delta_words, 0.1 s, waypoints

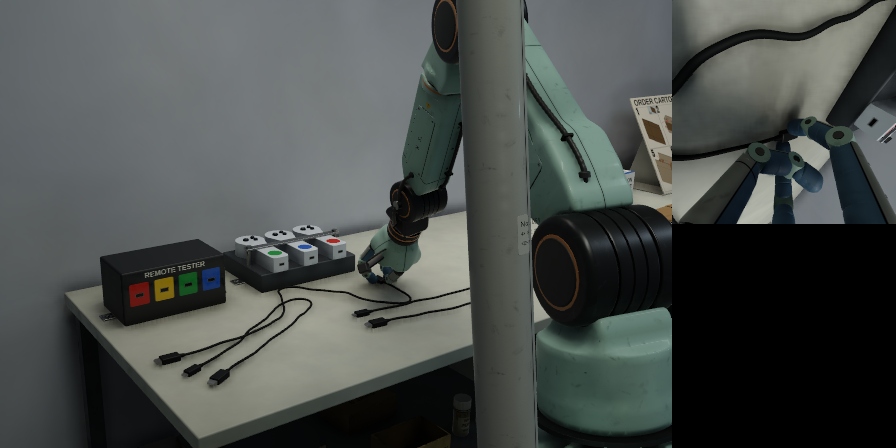R 96 513 1344, -18 80 57, -24 -59 77, 24, tips 0 28 102, 16 4 145, -14 7 145. Base. Camera 525, 0 29 96, 100 -1 0

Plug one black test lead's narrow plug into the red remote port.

R left 1 tipaway 0 open 14t500500501i510506499m490506499 B500500500
